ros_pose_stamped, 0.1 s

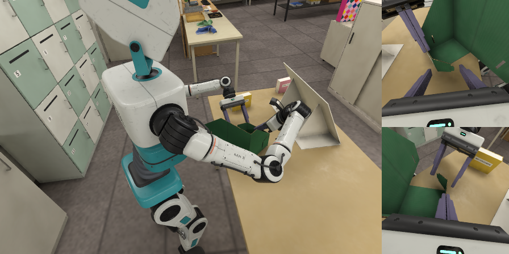R 518 -114 76, -10 64 -76, 98 18 2, 1. L 485 -24 44, -18 -72 -67, -97 26 -1, 90. Base. Camera -99 -632 776, 33 69 -65, 85 -51 -11
right_pose: {position: {x: 0.5177, y: -0.1144, z: 0.0758}, orientation: {x: -0.598, y: -0.725, z: -0.226, w: 0.258}}
right_gripper: {position: 0.0007}
left_pose: {position: {x: 0.4853, y: -0.0237, z: 0.0438}, orientation: {x: 0.556, y: -0.726, z: 0.250, w: 0.316}}
left_gripper: {position: 0.0898}
base: {forward: 0.0000, left: 0.0000, turn_left: 0.000}

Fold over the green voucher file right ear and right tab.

right_pose: {position: {x: 0.5177, y: -0.1144, z: 0.0751}, orientation: {x: -0.597, y: -0.726, z: -0.227, w: 0.256}}
right_gripper: {position: 0.0000}
left_pose: {position: {x: 0.4868, y: -0.0248, z: 0.0437}, orientation: {x: 0.547, y: -0.734, z: 0.247, w: 0.319}}
